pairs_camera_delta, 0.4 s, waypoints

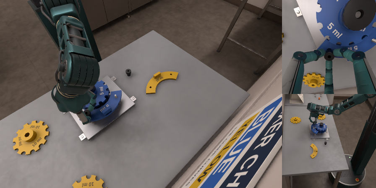R -194 67 531, 3 53 85, 100 6 -7, 23, tips 0 -19 151, 18 10 150, -17 10 152. Base. Camera 575, -3 -53 -85

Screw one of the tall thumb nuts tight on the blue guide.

position x=+0 y=-1 z=+0 rotation rx=+0.0 ry=+0.0 rz=+0.2 grip=+16 thumb thumb_x=+0 thumb_y=-7 thumb_z=+0 index index_x=+8 index_y=+4 index_z=+2 middle middle_x=-7 middle_y=+4 middle_z=+0 | base forward=+0 left=+0 turn_left=+0.0
